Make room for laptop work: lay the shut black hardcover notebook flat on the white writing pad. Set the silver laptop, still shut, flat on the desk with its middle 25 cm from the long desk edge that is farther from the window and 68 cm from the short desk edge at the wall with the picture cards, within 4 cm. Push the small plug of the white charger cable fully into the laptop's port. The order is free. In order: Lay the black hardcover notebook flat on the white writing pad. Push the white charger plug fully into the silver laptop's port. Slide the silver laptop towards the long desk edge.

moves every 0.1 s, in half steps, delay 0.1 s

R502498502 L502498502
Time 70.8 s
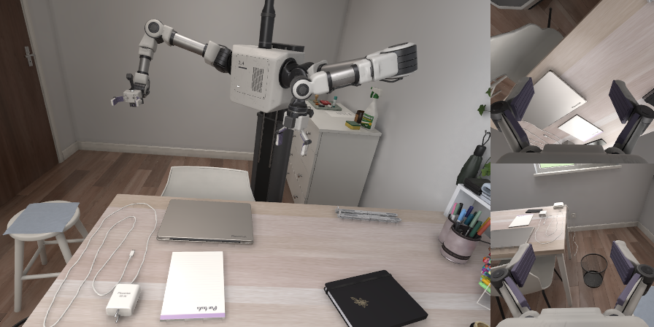C526 R368589554501507400400504499096e383515641 L546596474500600500573500431096e620515477

E510500
E534500
E562500
E578500
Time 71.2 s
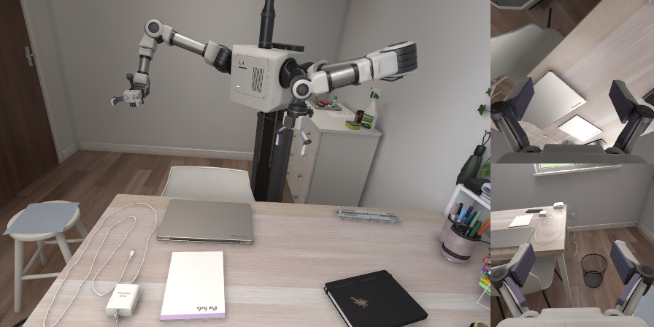C526 R368589554501507400400504499096e383515641 L546596474500600500573500431096e619514477

L504500502 E571500
E546500
hold
hold
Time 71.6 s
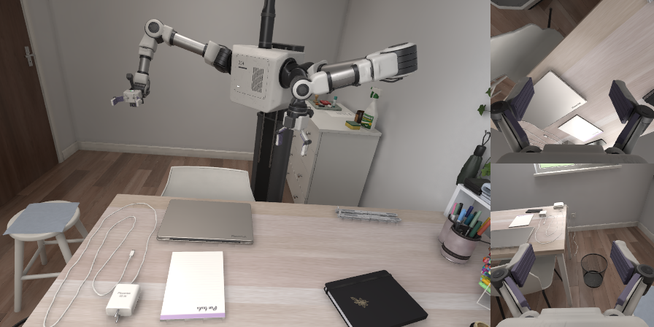C526 R368589554501507400400504499096e383515641 L546596474500600500573500431096e620515477

hold
hold
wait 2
R502496502 L504496501
R502486502e499488494 L504484501e496482499
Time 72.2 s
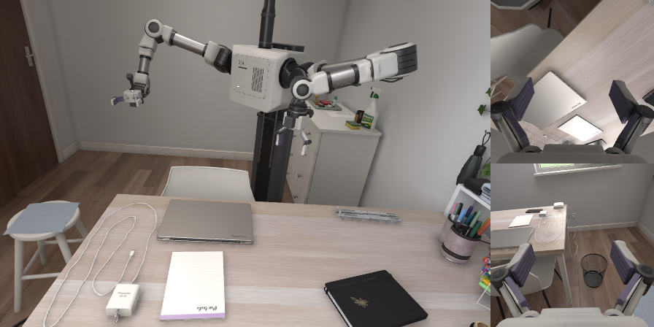C526 R368589554501507400400504499096e383515641 L546596474500600500573500431096e620515477

R502468502e499470494 L502468502e496462499
R502452502e499456494 L502454502e496448499
R502448502e499452496 L503450503e496446499
R502454502e498456491 L504454501e496448499
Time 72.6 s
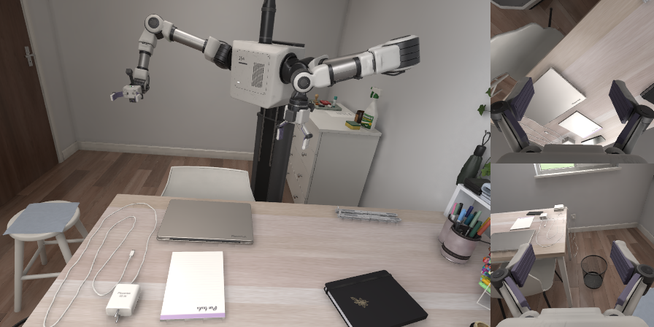C526 R368582554501507400400504499096e384510641 L546589474500600500573500431096e620510477

R500468502e498468489 L504468501e496460499
hold
hold
hold
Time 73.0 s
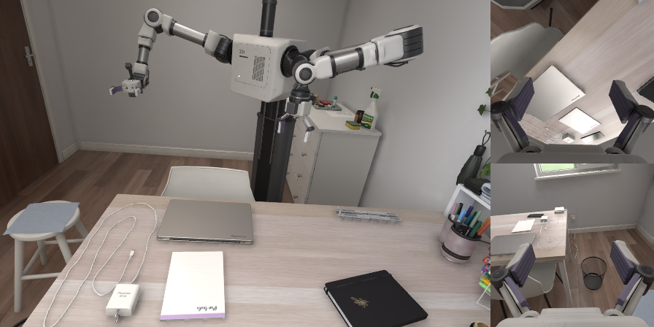C526 R368577554501507400400504499096e383503641 L546584474500600500573500431096e620503477

hold
L512508482497500497495
L522520456492500492485
L535534428487500487500
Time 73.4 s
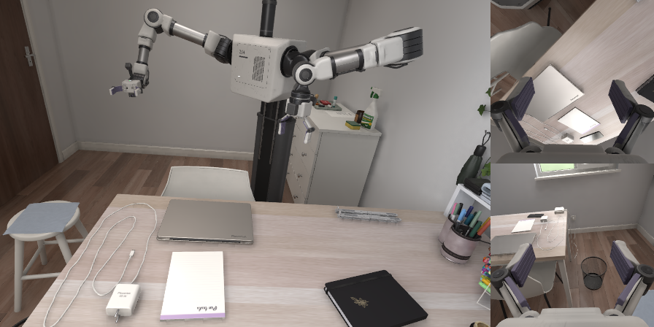C526 R368577554501507400400504499096e383503641 L547585471502600499573498431090e620504477

L542542411483500484490
R502498500 L546548402482500482500
L547548400482500482490
L547546400482500482500
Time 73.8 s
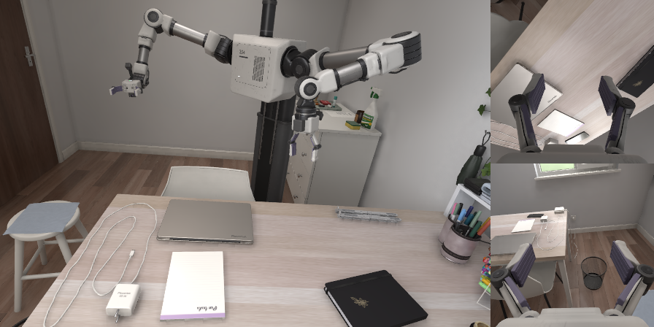C526 R368577554501507400400504499096e383503641 L554594454512599489572483432069e618507475

L547546400480500481490
L546546402480500481500
L545546401480502481490
L545546399480502481500
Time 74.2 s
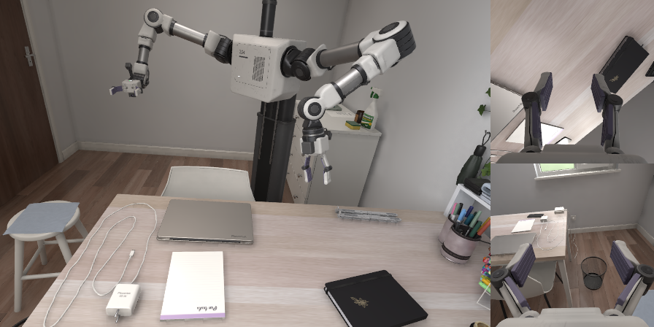C526 R368577554501507400400504499096e383503641 L563604434525594478569467435050e608502469

L545546399482502482490
L545544401482500482500
L543544399479500483491
L543544401479500483500
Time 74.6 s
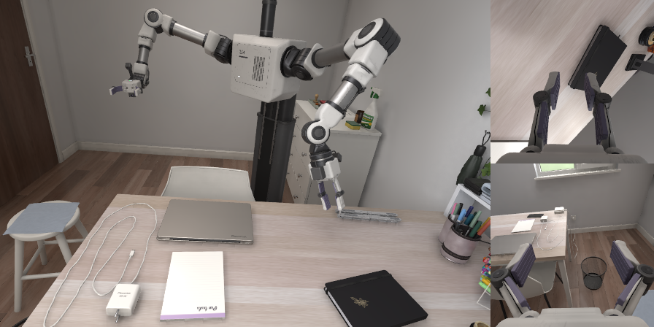C526 R368577554501507400400504499096e383503641 L572614414536587467563451440030e591503462

L543546401482502482490
L543546401482502482500
L543546401480502481493
L543546401479502483500
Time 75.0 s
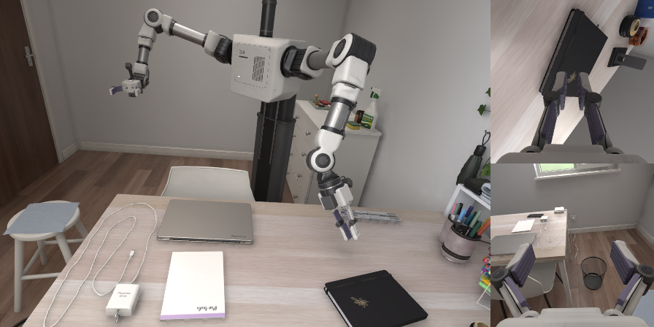C526 R368577554501507400400504499096e383503641 L582625391548576456555435448006e571517455

L542544405481502484494
L534536420485502486500
L524528438486502489500
L512514466
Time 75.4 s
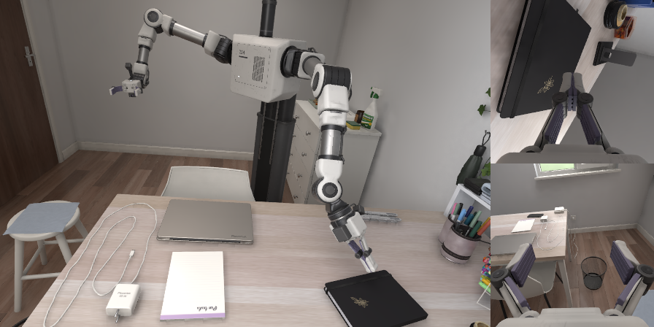C526 R368577554501507400400504499096e383503641 L589632376554567449548426454000e563533453

L505504489
hold
hold
hold
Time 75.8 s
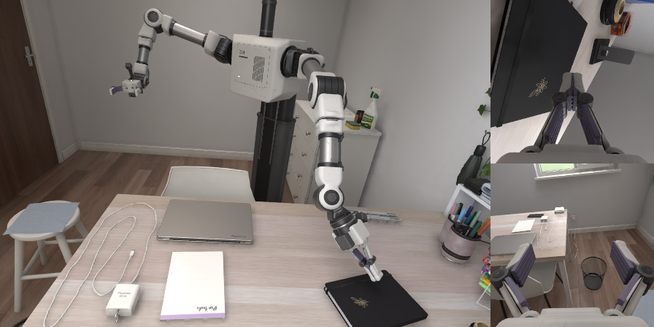C526 R368577554501507400400504499096e383503641 L590634372555565447547424456000e561540454

hold
hold
L501496506
hold
hold
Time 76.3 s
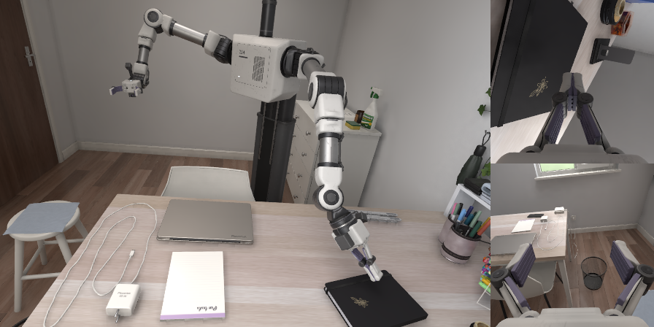C526 R368577554501507400400504499096e383503641 L590634373555565447547424456000e561540454

hold
L505522495
L508546490
L509562486500500498500
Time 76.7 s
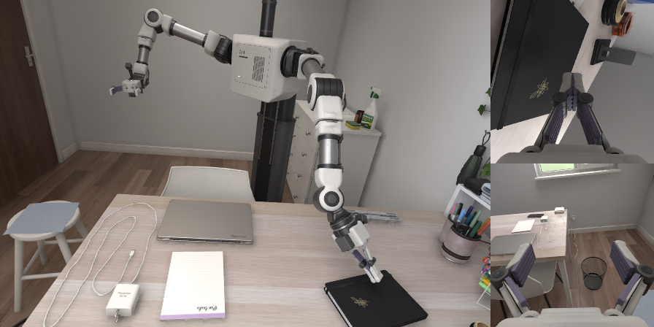C526 R368577554501507400400504499096e383503641 L590638372555565447547424456000e560546455

L509560486
L506550493
L502534500
L499516504
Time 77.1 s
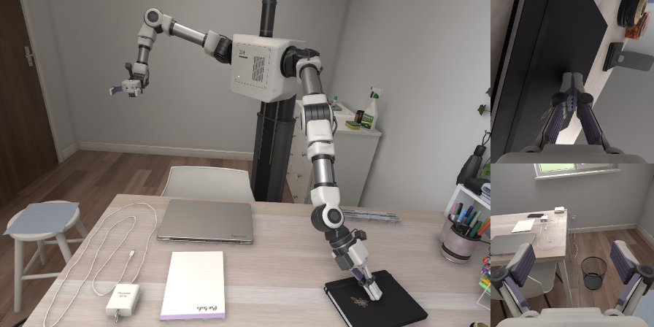C526 R368577554501507400400504499096e383503641 L592648369556564448546423456000e559562459

L499508504
hold
hold
hold
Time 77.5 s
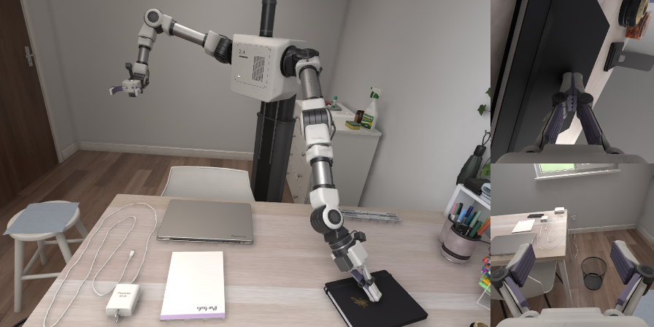C526 R368577554501507400400504499096e383503641 L592648369556564447546423456000e560568461

L491506521500504502500
L481506539500508502500
L467508564503514503500
L457508581504518501500
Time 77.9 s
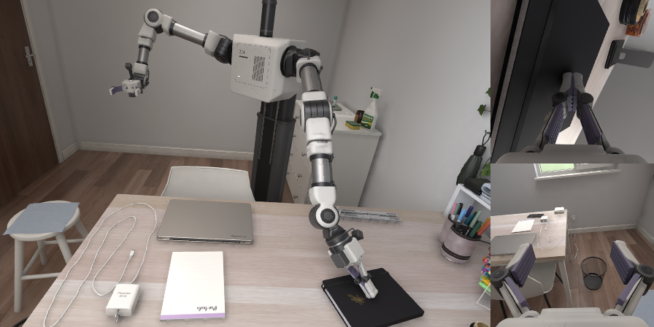C526 R368577554501507400400504499096e383503641 L589648373555563444544422456000e558560458

L453506590503520503500
L453508590503520503500
L454508586505520503500
L454508586505520503500
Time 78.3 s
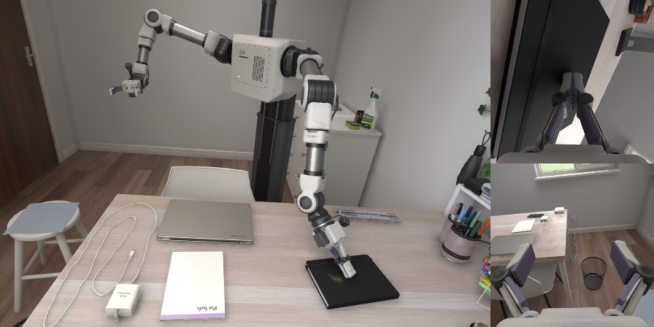C526 R368577554501507400400504499096e383503641 L580648389547562437538422450000e556543455

L456508587503520503500
L458508587504520501500
L458508587504520501500
L462508586503520503500
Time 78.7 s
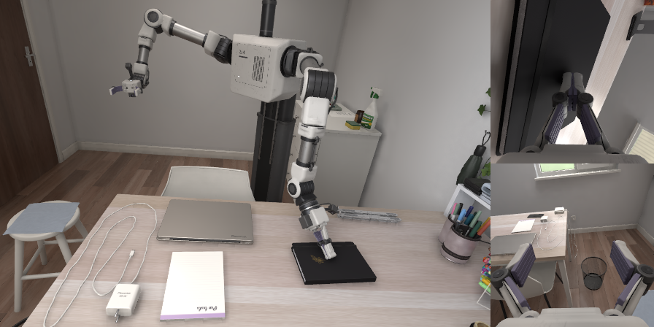C526 R368577554501507400400504499096e383503641 L571648405538563432530422445000e554537454

L466508589503520503500
L468508589506520501500
L472508590506520501500
L475508593504520501500
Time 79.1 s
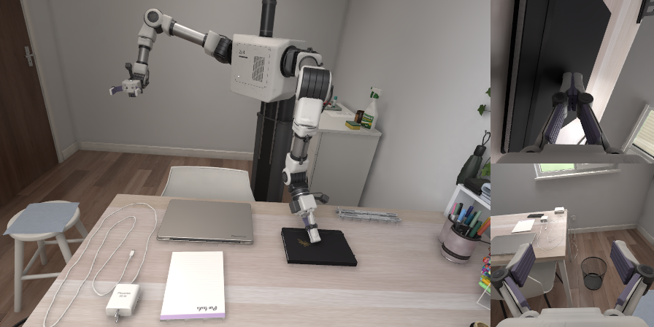C526 R368577554501507400400504499096e383503641 L564648421528563428523422441000e550536454

L479508594504520501500
L481508594504522501500
L487508595504522501500
L489508596503520503500
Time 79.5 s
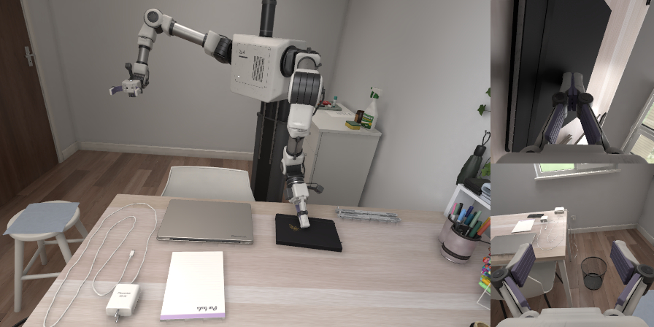C526 R368577554501507400400504499096e383503641 L560648439518563424514422439000e545539456

L491508596504520501500
L489508596504520501500
L491508594504520501500
L492508592506520501500
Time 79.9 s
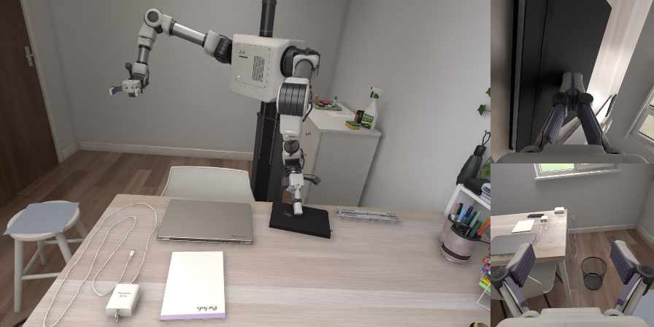C526 R368577554501507400400504499096e383503641 L557648457508562422506422438000e538548459

L492508580506518501500
L494508562504514501500
L498508536
L500508516
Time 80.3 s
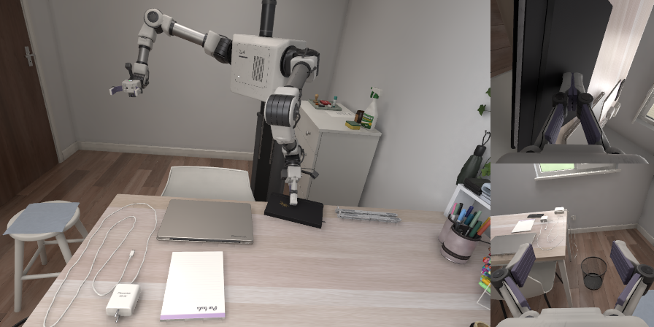C526 R368577554501507400400505499096e383503641 L556648471499563422499422437000e531559464

hold
hold
L500484510500498500500
L496460520492494498510
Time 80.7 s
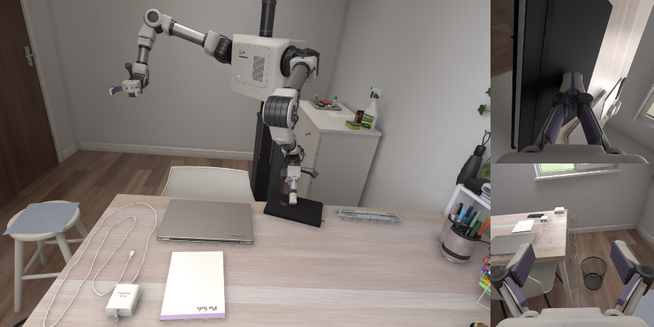C526 R368577554501507400400505499096e383503641 L556648472499563422499422437000e530560465

L481442541484492498508
L465444564480488500531
L459466585478488499500
L461496592478490499540
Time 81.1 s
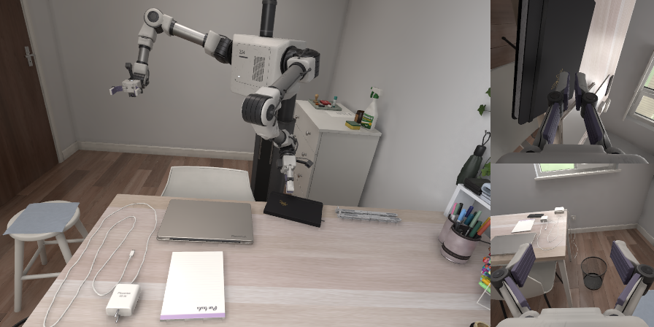C526 R368577554501507400400504499096e383503641 L551639481504555416502416445014e513562474

L472532578474488498526
L484556552470484497512
L498572520468482497500
L506572493470484497500
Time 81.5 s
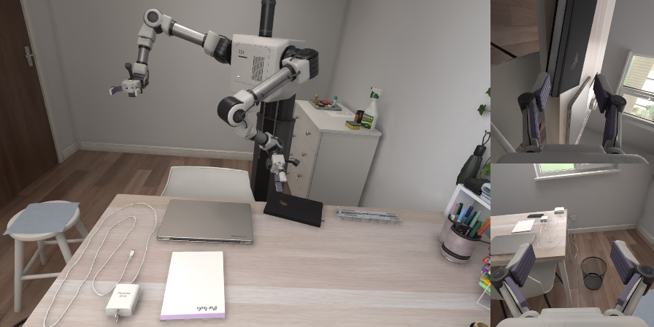C526 R368577554501507400400505499096e383503641 L546645494513538408504407463059e492574505

L509552467480490500500
L511526451490496500500
L510506453
L510500465
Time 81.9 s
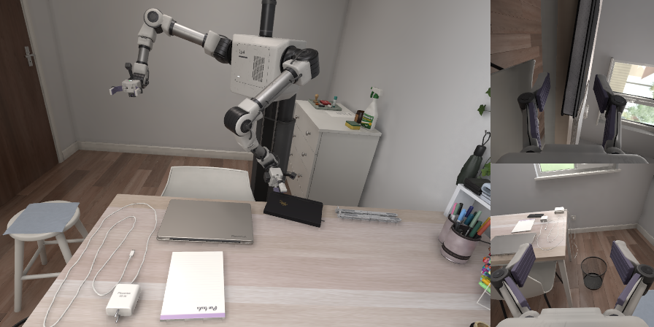C526 R368577554501507400400504499096e383503641 L548654487519525405505403476059e499583504

L506498481
L504500493
hold
hold
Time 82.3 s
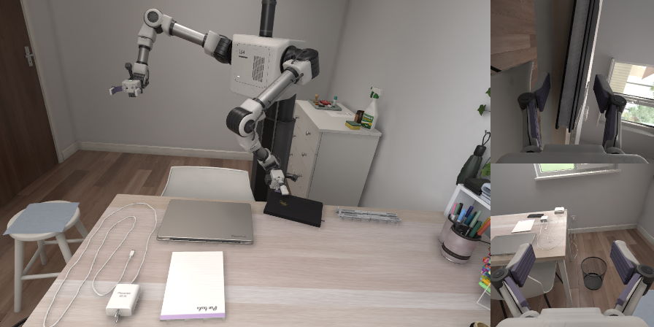C526 R368577554501507400400505499096e383503641 L548654484519525405505403475059e501582500

hold
hold
hold
L505500497
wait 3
L502500500500500500460
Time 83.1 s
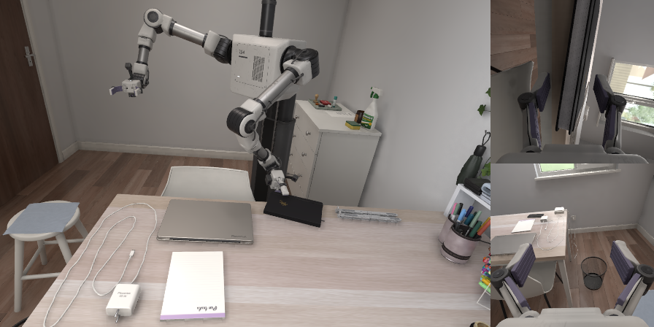C526 R368577554501507400400505499096e383503641 L549654484519526405505403475059e501582499

L502500500500500500460
L502502500500500500460
L502500500500500500466
hold
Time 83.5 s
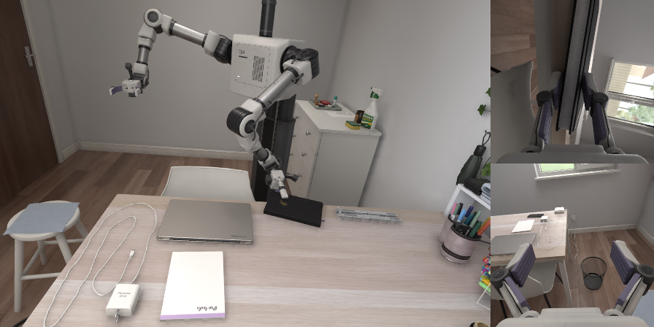C526 R368577554501507400400505499096e383503641 L549654484519525405504403476026e502582499

hold
hold
hold
L502504502
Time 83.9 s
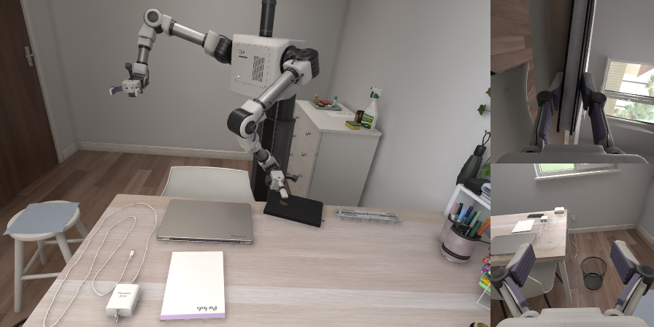C526 R368577554501507400400505499096e383503641 L549654483520521404503402479024e502583500

L502490500
L500470498
L498446489
L492428480505502503500
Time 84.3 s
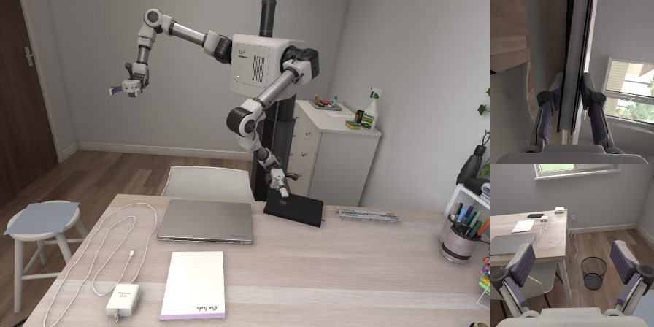C526 R368577554501507400400505499096e383503641 L549651483519523405503403477022e501581499

L478420460504508501500
L462422442505516497500
L452420430503520495500
L451422428501520494500
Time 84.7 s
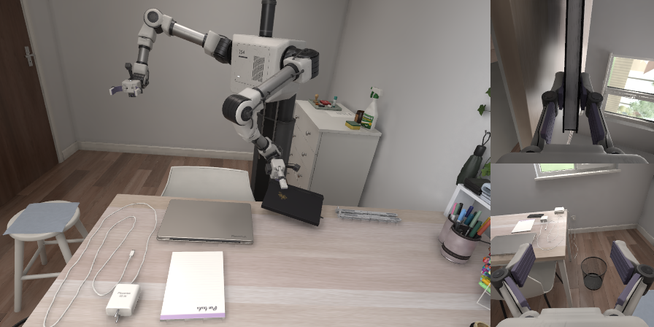C526 R368577554501507400400505499096e383503641 L544637476514527405502404473018e497566491

L449424427499520494500
L449426425500520492500
L447428425500522492500
L448430423500524492500
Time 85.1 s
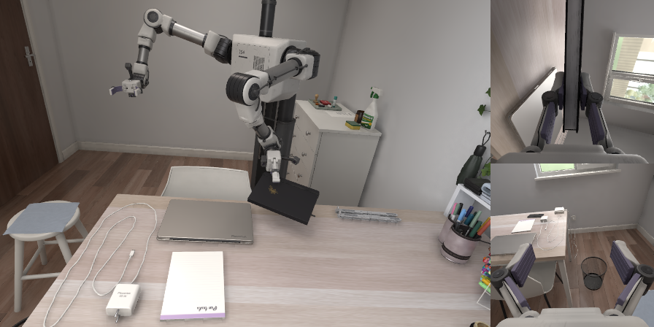C526 R368577554501507400400505499096e383503641 L533622461501530405493405470017e501544478

L446432422498524491500
L446434420500524492500
L446436420500526492500
L446434420500528490500
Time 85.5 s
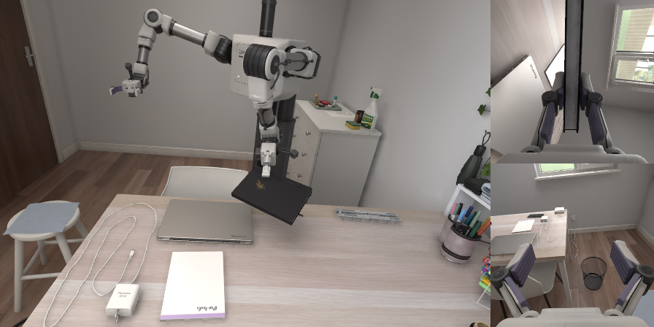C526 R368577554501507400400504499096e383503641 L522610446488532406483406470017e514521468

L446434420500528490500
L445436418500528492500
L445436418502528492500
L445436418502528490500
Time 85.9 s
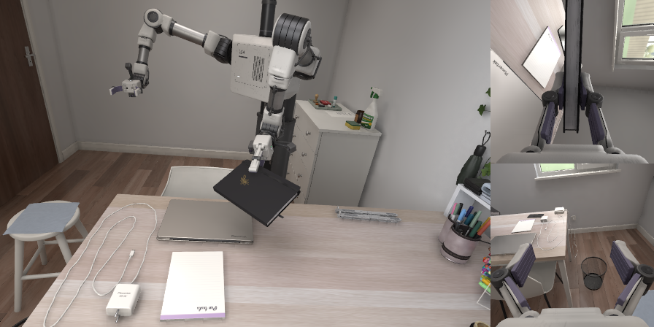C526 R368577554501507400400504499096e383503641 L511597430472536411472408472017e533501463

L445436418500528490500
L446438418500528492500
L446436418500528492500
L445434418502528492500
